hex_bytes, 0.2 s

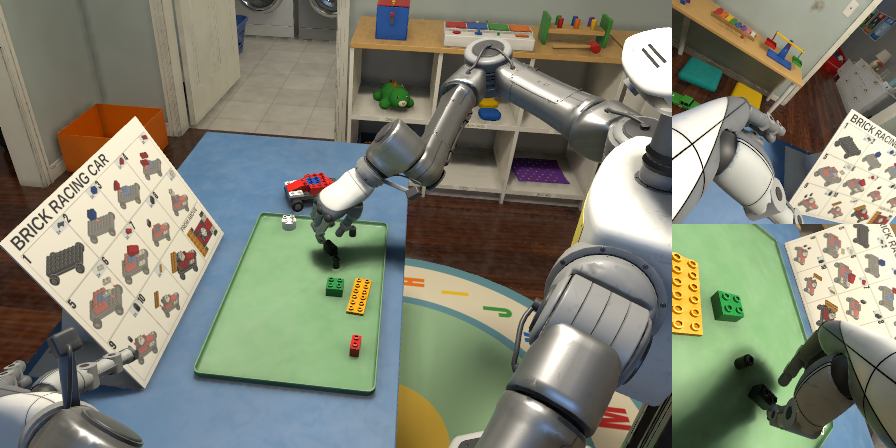R 4 651 921, -18 94 28, -84 0 -54, 13, tips 15 30 134, 17 71 135, 7 47 80, -11 43 72. L -275 464 407, 2 40 92, 96 -26 9, 104, tips 9 10 133, 25 -112 135, 6 -113 135, -11 -113 131. Camera 1459, 1 56 83, 100 -2 0

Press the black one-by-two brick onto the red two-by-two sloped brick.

82A805895800800800DF0800800800800800800800800800800800800800800801800800800000800800800800800800800800800800800800
